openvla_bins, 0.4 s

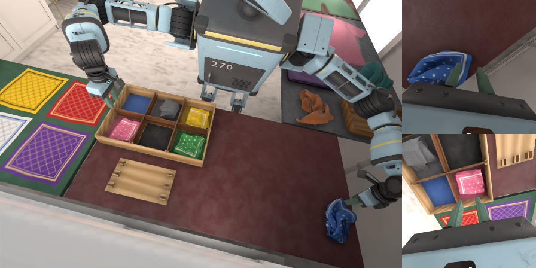R -343 -128 705, -8 52 85, -23 82 -52, 29. L 632 277 756, -10 51 85, 93 -26 26, 36. Base. Camera 793, 9 -51 -86

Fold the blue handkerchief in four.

128 128 128 128 128 128 66 125 139 146 127 130 127 83 128 128 128
